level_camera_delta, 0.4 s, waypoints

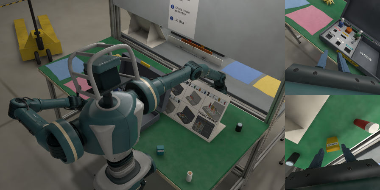R 522 1212 1367, 21 98 5, -21 -1 98, 56. L -312 1147 1257, 27 67 69, 95 -5 -32, 30. Base. Camera 2094, 1 65 76, 100 -1 0

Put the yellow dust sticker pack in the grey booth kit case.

R500510501500499499500 L500500500 B500500500
